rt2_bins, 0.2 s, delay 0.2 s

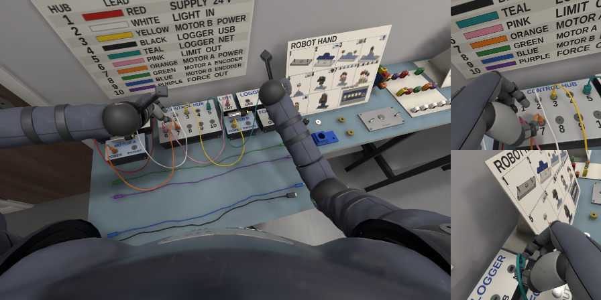R 641 -169 143, 58 27 -77, 37 -93 -4, 5, tips 15 33 124, 16 61 126, 7 44 65, -10 42 58, -22 41 53. L 493 196 177, 23 -33 -92, -88 -47 -5, 13, tips 15 -27 124, 15 -67 125, 6 -43 74, -10 -40 66, -21 -39 60. Base. Head 0 63. Camera 113 0 666, 45 0 -89, 0 -100 0

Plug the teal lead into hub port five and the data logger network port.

0 132 126 118 124 132 121 255 128 128 128 128 128 128 128 128 128 128 128 128 128 128 128 119 139 131 131 132 100 221 128 128 128 128 128 128 128 128 128 128 128 128 128 128 128 128 128 128 128 128
